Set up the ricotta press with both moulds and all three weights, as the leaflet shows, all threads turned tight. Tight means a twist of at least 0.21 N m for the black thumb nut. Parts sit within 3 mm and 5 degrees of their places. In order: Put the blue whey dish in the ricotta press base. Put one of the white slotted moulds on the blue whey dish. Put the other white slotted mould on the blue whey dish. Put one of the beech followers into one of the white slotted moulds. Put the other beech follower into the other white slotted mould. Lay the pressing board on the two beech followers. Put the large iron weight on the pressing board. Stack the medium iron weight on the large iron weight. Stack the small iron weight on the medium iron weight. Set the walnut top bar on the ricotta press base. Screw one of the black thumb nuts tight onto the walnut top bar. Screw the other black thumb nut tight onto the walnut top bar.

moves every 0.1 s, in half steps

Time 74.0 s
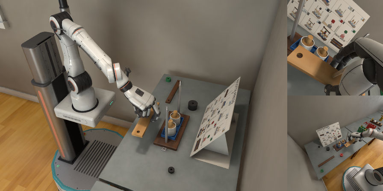C539 R494721486504600500593497464050t521532676i534603678m509603678r486560580l469559572e387625559

R541410524
R545412522500500500500
R549412522501502502500
R556414521
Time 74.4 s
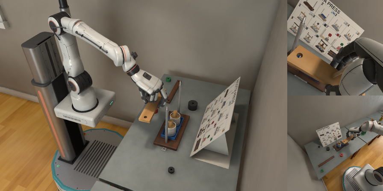C539 R503701491503600500593497464050t521532676i534603678m509603678r486560580l469559572e386625558

R559420520501502502500
R566430516501502502500
R578442512501500502500
R579464510501500502500
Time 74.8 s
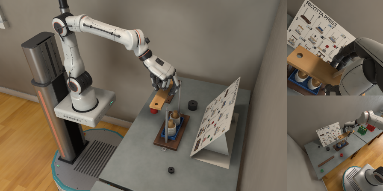C539 R518686495500600500593500462050t521532676i534603678m509603678r486560580l469559572e395624552

R569488508
R545506504502500499500
R517514503
R500512500
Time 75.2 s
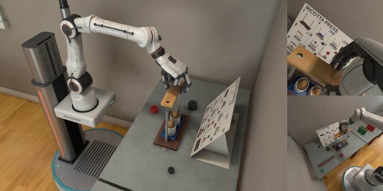C539 R529686496499600501593502462050t521532676i534603678m509603678r486560580l469559572e404625547

hold
hold
R496498500
hold
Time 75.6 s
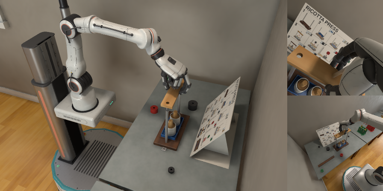C539 R529687496500600501593501462050t521532676i534603678m509603678r486560580l469559572e403625548

hold
hold
R497496499
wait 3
R497510499
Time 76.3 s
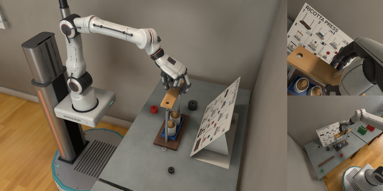C539 R529687496500600501593501462050t521532676i534603678m509603678r486560580l469559572e403625548

R496522502500502500500
R498528501
R498528501
R497526499
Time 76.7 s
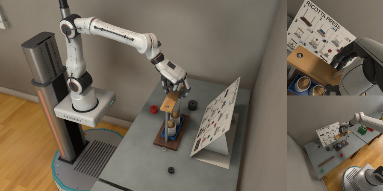C539 R529693496500600501592501461050t521532676i534603678m509603678r486560580l469559572e403625548

R497522499
R498514501499500498500
R498512501
hold
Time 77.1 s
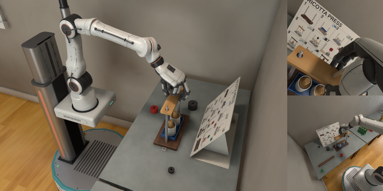C539 R529698496500600501592500461050t521532676i534603678m509603678r486560580l469559572e403625548

R497500499
hold
hold
R498512501
R498528501t503524494i498487497m500487496r500501499
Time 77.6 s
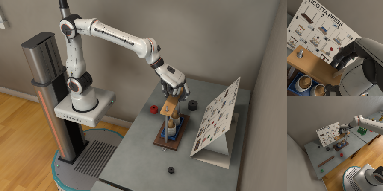C539 R529700496500600501592500461050t521532676i534603678m509603678r486560580l469559572e403625548

R498546501
R497554499
R497560499
R497560499
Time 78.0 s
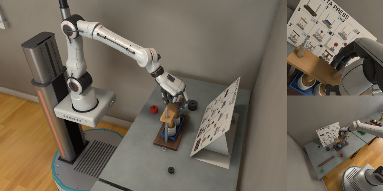C539 R529713495500600501592500462050t522531676i533603678m509603678r486561579l469559572e405625547

R498558501t502522495i499489498m500489497
R496558502t501521496
R496550502t501520496i499490498m500490497
R497542499
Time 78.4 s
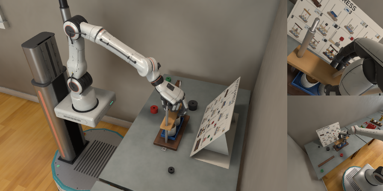C539 R529724496500600501592500462050t522531676i533603678m509603678r486561579l469559572e408625545

R497530499t501519496i499491498m499491497
R498520501t501514497i499493498m499493498
R498508501t500505499i500498499m500498499
Rt500499500i500501500m501500500
Rt500499500m501501500
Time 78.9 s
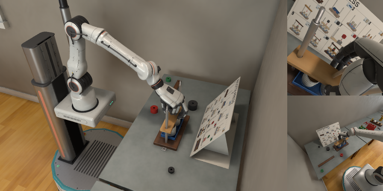C539 R529729496500600501592500461052t521530676i533604678m509604678r486561579l469559572e410626544

Rt500498500i500502500m500502500
Rt500498500i500502500m500503500
Rt500497500i500503500m500503500
Ri500502500r500499502l500499502
Ri500501500r500496504
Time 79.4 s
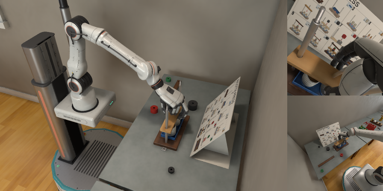C539 R529729496500600501592500461059t521526676i533607678m510608678r486560580l469559572e410626544

Rr500497509l501497507
Rm499500500r500499506l501499504
Rr500500504l501498507
Rr500500503l501499506
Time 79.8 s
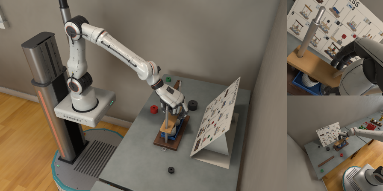C539 R529729496500600501592500461060t521526676i533607678m509608678r486558588l469557579e410626544

R497496499t500497500i500503500m500503500
R497480499t500495500i500505500m500504500r500500503
R499462503t500497500i500503500m500502500r500500503l500500501
R504438516504506498500t500497500i500503500m500502500r500500503
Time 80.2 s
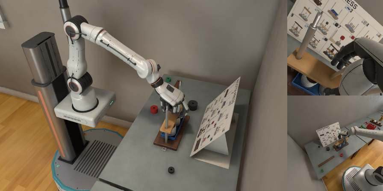C539 R529725496500600501592500461067t521522676i533611678m509611678r486557591l470556584e408626545

R509422531504514496500
R516420546504522494500
R520432557506528495500m500501500
R525440563507532492500
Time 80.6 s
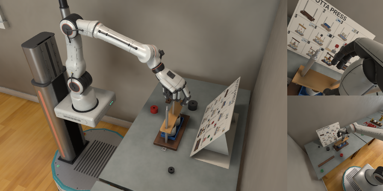C539 R532711503504600504586498450070t521521676i533613678m509612678r486557593l469556584e403625549

R526448565506532490500
R529452566506532490500
R531458565504532491500
R533466562504532489500
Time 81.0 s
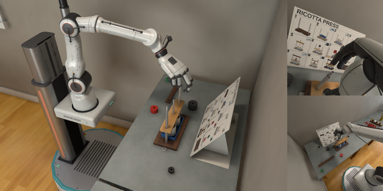C539 R539699520514599506568495427071t521521676i533613678m509613678r486557593l469556584e402624551

R532472560504534489500
R531482556504534489500
R530490554503534487500
R528504551503534487500
